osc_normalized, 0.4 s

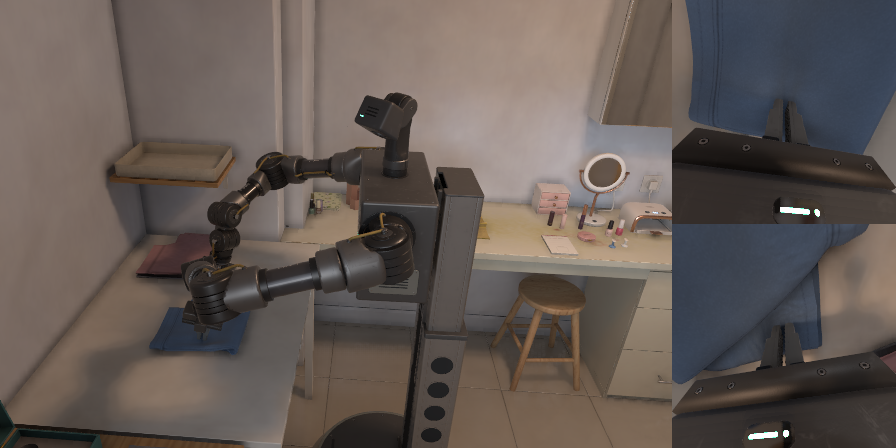R 600 -174 39, 27 9 -96, 96 0 27, 6. L 570 37 44, 21 -26 -94, -98 0 -21, 6. Base. Camera 152 1264 1062, 3 -89 -46, -100 -5 3

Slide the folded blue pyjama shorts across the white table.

[-0.087, 0.005, 0.002, 0.000, 0.000, 0.000, 0.85, -0.085, 0.006, -0.001, 0.000, 0.000, 0.000, 0.85, 0.000, 0.000, 0.000]
